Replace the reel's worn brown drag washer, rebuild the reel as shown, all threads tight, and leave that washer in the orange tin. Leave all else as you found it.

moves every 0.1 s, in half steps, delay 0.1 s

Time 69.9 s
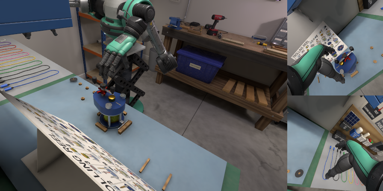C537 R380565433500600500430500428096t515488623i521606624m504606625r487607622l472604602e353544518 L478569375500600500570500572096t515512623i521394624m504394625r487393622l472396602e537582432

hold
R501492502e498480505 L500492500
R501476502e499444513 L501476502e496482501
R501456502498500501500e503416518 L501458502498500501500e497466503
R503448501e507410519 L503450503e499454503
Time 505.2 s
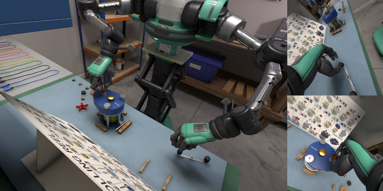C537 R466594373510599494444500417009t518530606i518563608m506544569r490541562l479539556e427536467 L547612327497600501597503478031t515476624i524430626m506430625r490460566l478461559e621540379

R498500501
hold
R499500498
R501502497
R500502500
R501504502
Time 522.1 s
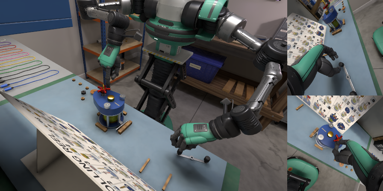C537 R476586392520594529448535422000t533578594i529610622m505540564r490537558l478537555e428536466 L547612327497600501597503478031t515476624i524430626m506430625r490460566l478461559e621540379

hold
hold
R506496487502502499500
R510494470504502499500
R506492461509500494500
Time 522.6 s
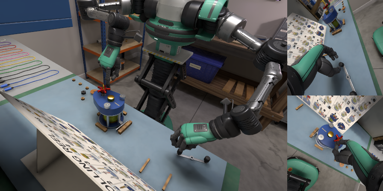C537 R476587392520594529448535422000t533578594i529610622m505540564r490537558l478537555e428536465 L547612327497600501597503478031t515476624i524430626m506430625r490460566l478461559e621540379

R497492460512500491500i501502499
R486492465512500491500
R477494468512500491500i501504498
R468494478512500491500i501505498e509490486
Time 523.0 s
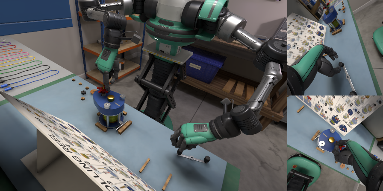C537 R476585383525590536449544426000t533578594i528607622m505540564r490537558l478537555e433535458 L547612327497600501597503478031t515476624i524430626m506430625r490460566l478461559e621540379

R463496487510500494500
R463498499507500495500i500504499
R468498511i499504499
R475500523499502503500
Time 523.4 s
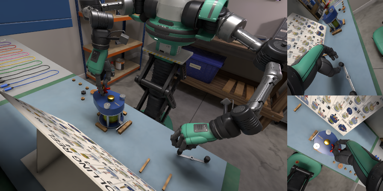C537 R469584380529585543453552429000t533578594i530610621m505540564r490537558l478537555e434534456 L547612327497600501597503478031t515476624i524430626m506430625r490460566l478461559e621540379

R482502531495500504500
R493504537490500506500i498499500
R505506539488500509500i497497501
R515506537488500509500
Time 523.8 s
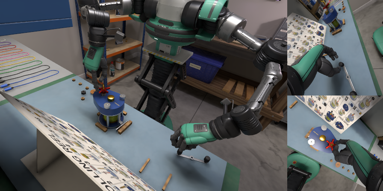C537 R465585386527588540451548427000t533578594i530615619m505540564r490537558l478537555e429535463 L547612327497600501597503478031t515476624i524430626m506430625r490460566l478461559e621540379

R523506532487500510500
R532506522488500509500i499495502
R537506513491500506500
R537504501495500504500i500494502
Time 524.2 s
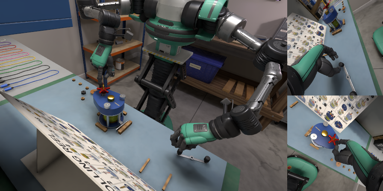C537 R469586392521593531448537423000t533578594i527614620m505540564r490537558l478537555e426536469 L547612327497600501597503478031t515476624i524430626m506430625r490460566l478461559e621540379

R532502489i501494502e512498476
R525498477502500499500e514494471
R518496469505500496500i502497501e518496469
R507494463508500493500i503499500e520496469
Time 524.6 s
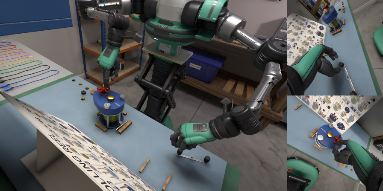C537 R476587390520594529447535423000t533578594i526607622m505540564r490537558l478537555e429536465 L547612327497600501597503478031t515476624i524430626m506430625r490460566l478461559e621540379

R496494463512498491500i503502500
R482492466513498490500i503504499
R473492470513500490500i502505499
R468494478512500491500i501504499
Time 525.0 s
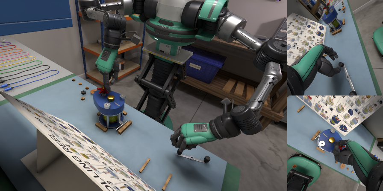C537 R476586384524590536450543425000t533578594i529604623m505540564r490537558l478537555e433535458 L547612327497600501597503478031t515476624i524430626m506430625r490460566l478461559e621540379

R463496489509500494500i500504499
R464498501505502496500i499503499
R467498513i498503499
R474500526499500503500i498504498
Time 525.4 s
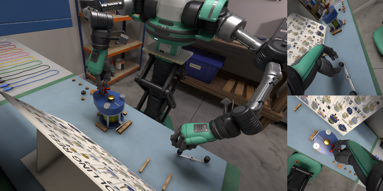C537 R470585380529586543452552429000t533578594i531607623m505540564r490537558l478537555e434535457 L547612327497600501597503478031t515476624i524430626m506430625r490460566l478461559e621540379

R483502533493500505500i497504498
R496506538490500508500
R507506540488500509500i497499500
R518506536488500509500i498498501
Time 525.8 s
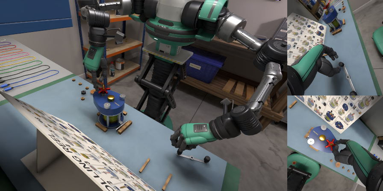C537 R465585385528587540451549427000t533578594i530614620m505540564r490537558l478537555e429535464 L547612327497600501597503478031t515476624i524430626m506430625r490460566l478461559e621540379

R526506528487502510500i498498501
R531506520488500509500
R537506511491500506500i500496502e501498497
R536504499494500502500i501495502
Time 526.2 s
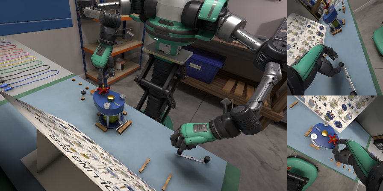C537 R470587392521593530448537423000t533578594i527615619m505540564r490537558l478537555e426536469 L547612327497600501597503478031t515476624i524430626m506430625r490460566l478461559e621540379

R533502487i501494502
R525498475504498499500i502493502
R515496468507498495500
R502492462510500492500i503499501
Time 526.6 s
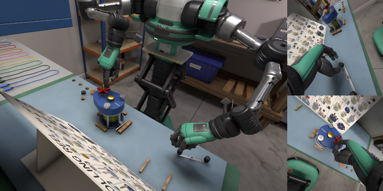C537 R476587390520594529447535423000t533578594i526608622m505540564r490537558l478537555e429536465 L547612327497600501597503478031t515476624i524430626m506430625r490460566l478461559e621540379

R493492462512500491500i503501500
R482492466513500490500i503503499
R474494472513500490500i502503499
R467494481512500491500
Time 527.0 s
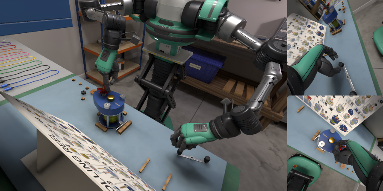C537 R475586383525589537450545426000t533578594i529604623m505540564r490537558l478537555e433536458 L547612327497600501597503478031t515476624i524430626m506430625r490460566l478461559e621540379

R462496491509500494500i500505499
R463498504i499506498
R468500513502500499500i499506498
R481500512i498505498
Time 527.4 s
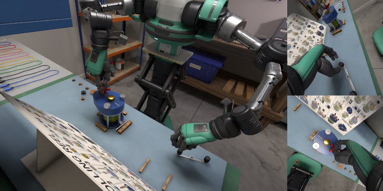C537 R468585381529585543452552429000t533578594i531608622m505540564r490537558l478537555e434535457 L547612327497600501597503478031t515476624i524430626m506430625r490460566l478461559e621540379

Ri497503499
Ri496501500
Ri497499500
R499500503i497498501
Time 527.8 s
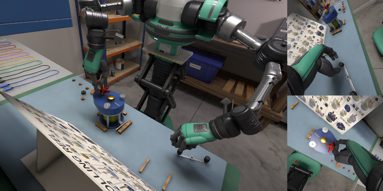C537 R466585382529585543453552429000t533578594i530613620m505540564r490537558l478537555e433535458 L547612327497600501597503478031t515476624i524430626m506430625r490460566l478461559e621540379

R495500515497502503500i498498501
R492502529493502505500i498497501
R498504539490500506500e473496541
R507506540487500510500i498496501
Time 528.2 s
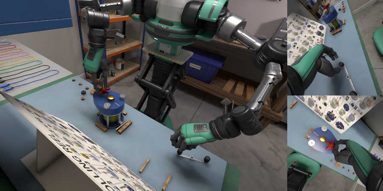C537 R465585385528587541451550428000t533578594i529613620m505540564r490537558l478537555e431536462 L547612327497600501597503478031t515476624i524430626m506430625r490460566l478461559e621540379

R518506536487500510500i499496502
R529508529488500509500
R534506516490500508500i500496502
R537506507491500506500i501495502
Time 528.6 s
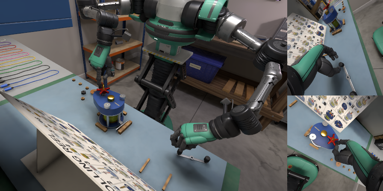C537 R468587392522592532448539424000t533578594i527612621m505540564r490537558l478537555e426536469 L547612327497600501597503478031t515476624i524430626m506430625r490460566l478461559e621540379

R535504495
R531500486
R523498476503500497500i502498500
R513496467507500495500
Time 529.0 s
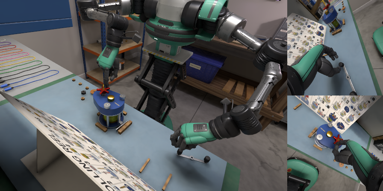C537 R475588391520594528447535423000t533578594i527607623m505540564r490537558l478537555e428537466 L547612327497600501597503478031t515476624i524430626m506430625r490460566l478461559e621540379

R501494463510498494500i503501499
R492492462512498491500
R480492467513500490500i502505498
R470492473513500490500i502506498
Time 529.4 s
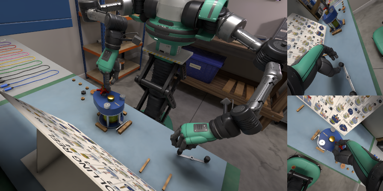C537 R476587385523591534449541425000t533578594i528604623m505540564r490537558l478537555e433537459 L547612327497600501597503478031t515476624i524430626m506430625r490460566l478461559e621540379

R465494482510500492500i501507498
R463496493509500494500i500507498
R466498507
R470500516i498504499e484494519
